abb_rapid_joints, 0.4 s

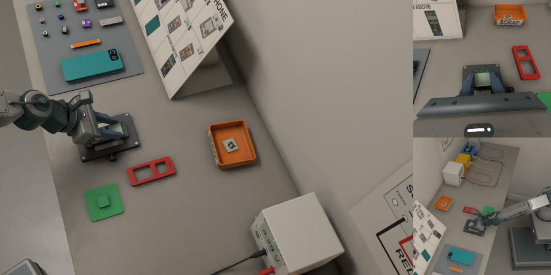R joints -62 37 -49 111 -37 10 -100, 637 139 38, 68 -26 -69, -31 -95 5, 35. Torso joints 413. Base. Camera 422 -360 975, 36 32 -88, 77 -63 9
MoveAbsJ [-62.1,37.3,-48.8,111.3,-37.1,10.2,-100.0], vmax, fine, tool0;
g_MoveTo 35.1;
Set_torso [412.8];
Set_base [0.0,0.0,0.0];

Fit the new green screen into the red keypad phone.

MoveAbsJ [-67.8,41.8,-56.7,114.1,-36.5,2.7,-94.8], vmax, fine, tool0;
g_MoveTo 48.1;
Set_base [0.2,0.0,0.0];
